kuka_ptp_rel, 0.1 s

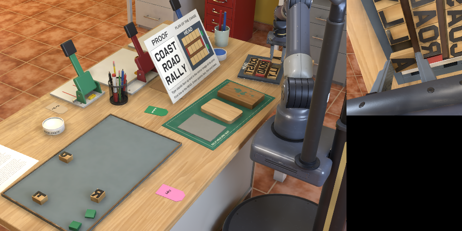R joints 59 51 65 0 63 -163, 341 -477 71, 0 0 -100, 97 24 0, 41. Torso joints 445. Base. Camera -417 1539 1189, 46 -68 -57, -83 -56 0

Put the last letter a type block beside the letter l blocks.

PTP_REL {A1 -0.44, A2 0.07, A3 -0.04, A4 -1.14, A5 0.20, A6 0.94}
GRIP(34.9)
